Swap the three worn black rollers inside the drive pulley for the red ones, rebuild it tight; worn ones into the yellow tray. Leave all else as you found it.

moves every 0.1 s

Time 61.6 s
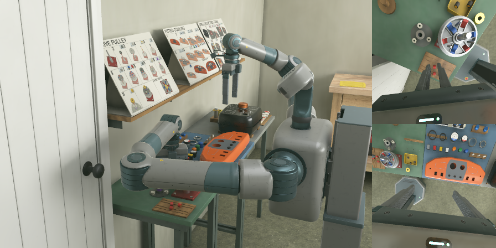C518 R555619712500600500540500592128e629585735 L489685622500600501598500518023e466631540

L502528495
L501516498
L501507499
hold
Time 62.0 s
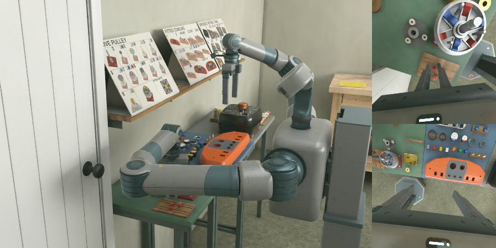C518 R555619712500600500540500592128e629585735 L489695620500600500600500508023e466636539

hold
hold
L501500499
L501506499501498499500
L501513498501497499500
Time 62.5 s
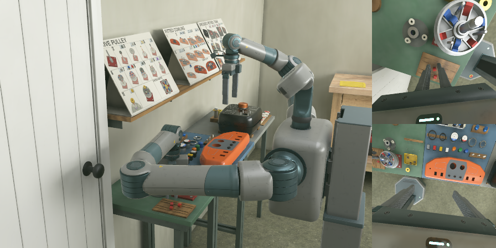C518 R555619712500600500540500592128e629585735 L489696620500600500600500509023e466636539

L500514498
L500510498500498500500
L500505499
hold
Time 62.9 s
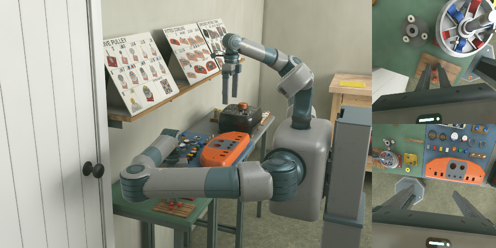C518 R555619712500600500540500592128e629585735 L489700620500600500599500512023e466639539

hold
hold
L500499499500500500478
hold
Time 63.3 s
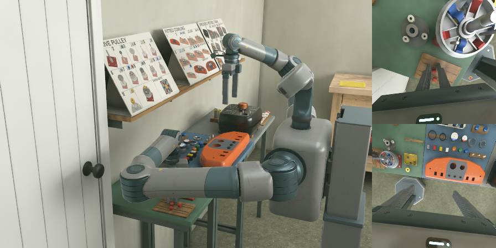C518 R555619712500600500540500592128e629585735 L489700620500600500599500512011e466639539

hold
hold
L501497499
L501488499500499500500
L501476500500495500500e499482502
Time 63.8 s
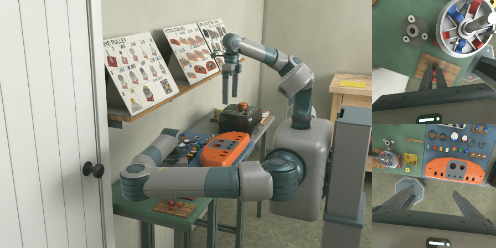C518 R555619712500600500540500592128e629585735 L489698620500600500599500512011e466639539

L502460506500482500500e500473510
L503450514500467500500
L505449522500451500500
L506454527500440500500
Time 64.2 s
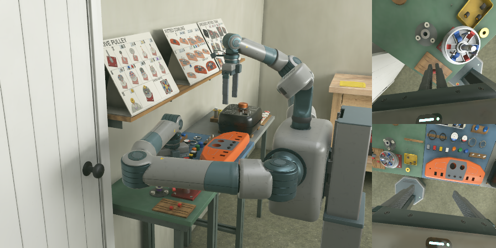C518 R555619712500600500540500592128e629585734 L490684625500600500588500548011e467629543

L507460529500433500500
L507464530500430500500
L507468530500429500500
L507472530500431500500
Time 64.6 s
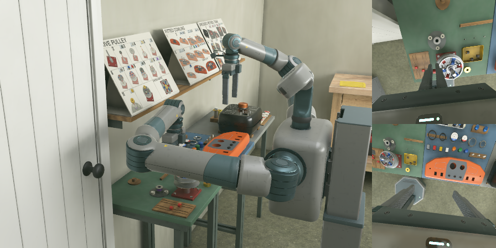C518 R555619712500600500540500592128e629585734 L492673635500600499530500595011e469620553

L506486526501439501500
L505502521501450501500
L503517513501468501500
L502524506501483500500e500511505
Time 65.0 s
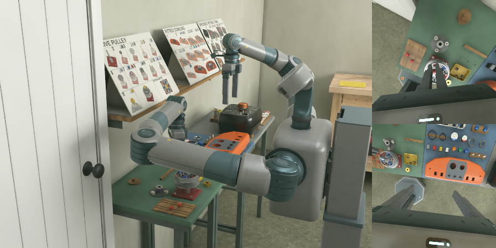C518 R555619712500600500540500592128e629585734 L493673642500600500479500598011e471617560

L501521501
L501514499
hold
L501502499
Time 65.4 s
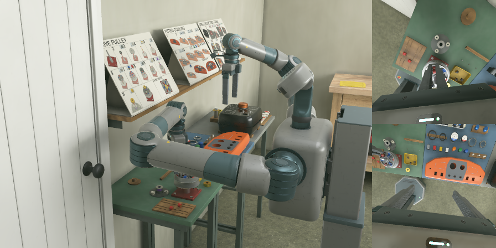C518 R555619712500600500540500592128e629585735 L493678642500600500475500597011e471620560

hold
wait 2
L500501499
L501502499
L501504499
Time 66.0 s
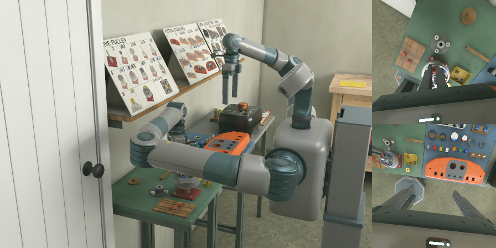C518 R555619712500600500540500592128e629585735 L493679642500600500475500597011e471620560

L501504499
L501504499
L501504499
hold
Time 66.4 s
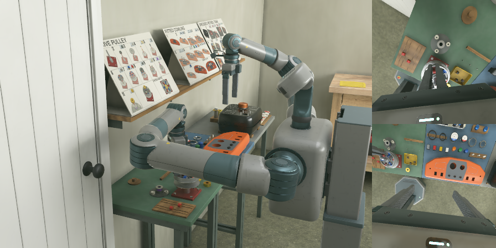C518 R555619712500600500540500592128e629585735 L494680642500600500475500597011e471621561

hold
hold
hold
L500499499500500500510
L500499499500500500507
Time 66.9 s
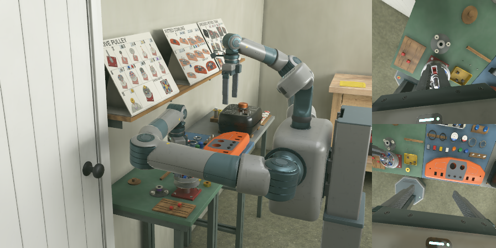C518 R555619712500600500540500592128e629585735 L494681643500600500476500597019e471621561

hold
hold
L501493498
L501482498
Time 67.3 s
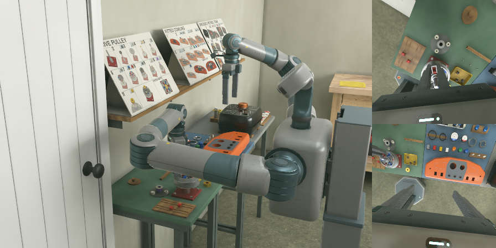C518 R555619712500600500540500592128e629585735 L494680642500600500476500597018e471621561

L500472494500497500500
L498467486500492500500
L496475472500484500500
L494491456500474500500
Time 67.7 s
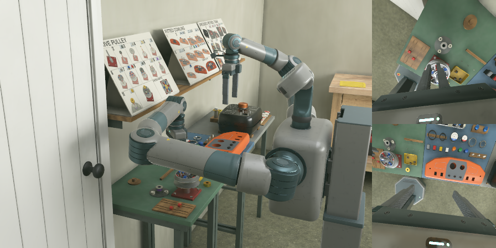C518 R555619712500600499540500592128e629585735 L493671638500600500466500594018e471616558

L492511444500466500503
L492527438500460500500
L492538438500458499500
L493544439500457499500
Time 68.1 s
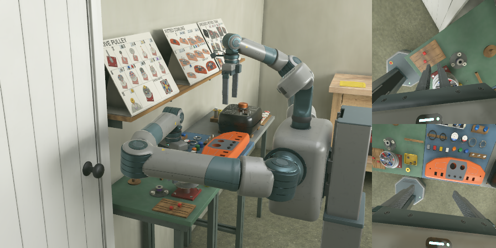C518 R555619712500600500540500592128e629585735 L490680619500600501429499571021e467619540

L494545445499461499500
L495544455499467500500e498525457
L497536468499477500500e500518471
Re498500500 L498524482500487500500
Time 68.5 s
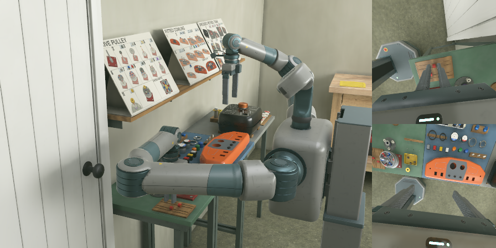C518 R555619712500600500540500592128e629585735 L488692606500600500410500544021e466627524

L499513491
L500504497
hold
hold
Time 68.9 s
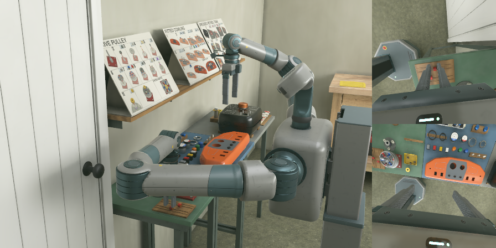C518 R555619712500600500540500592128e629585735 L488695604500600500408500540021e466628522

hold
L500507499
L500513499
L500515499500501500500
L500510499
